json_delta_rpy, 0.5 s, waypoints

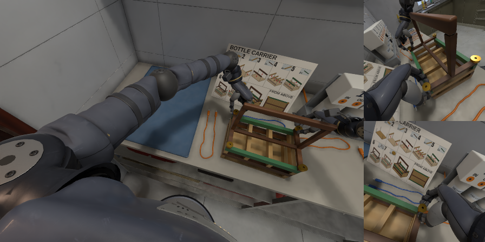R 612 -296 137, -1 27 -96, 100 3 -1, 20, tips 15 28 124, 24 62 125, 7 63 125, -10 42 56, -22 42 51. L 594 -30 139, -27 0 -96, 1 100 0, 19, tips 15 -29 124, 24 -64 125, 6 -62 125, -10 -42 56, -22 -42 51. Base. Head 25 55. Camera 116 30 642, 52 24 -82, 42 -91 0

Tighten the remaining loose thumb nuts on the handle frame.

{"right": {"position": {"x": 0.5, "y": -0.7, "z": 0.5}, "rotation": {"roll": 0.0, "pitch": 0.1, "yaw": 23.9}, "grip": 0.30, "thumb": {"thumb_x": 0.1, "thumb_y": -3.7, "thumb_z": 0.1}, "index": {"index_x": 0.0, "index_y": 4.4, "index_z": 0.0}, "middle": {"middle_x": 0.0, "middle_y": 5.7, "middle_z": 0.0}, "ring": {"ring_x": 0.1, "ring_y": -0.9, "ring_z": 0.9}, "little": {"little_x": 0.0, "little_y": 0.0, "little_z": 1.0}}, "left": {"position": {"x": 0.2, "y": 1.0, "z": 0.7}, "rotation": {"roll": 0.2, "pitch": 0.0, "yaw": 23.9}, "grip": 0.31, "thumb": {"thumb_x": -0.3, "thumb_y": 3.7, "thumb_z": 0.1}, "index": {"index_x": 0.1, "index_y": -6.7, "index_z": 0.0}, "middle": {"middle_x": 0.0, "middle_y": -6.8, "middle_z": 0.1}, "ring": {"ring_x": 0.1, "ring_y": 1.8, "ring_z": 2.2}, "little": {"little_x": 0.0, "little_y": 1.0, "little_z": 2.0}}, "head": {"pan": 0.1, "tilt": -0.1}}
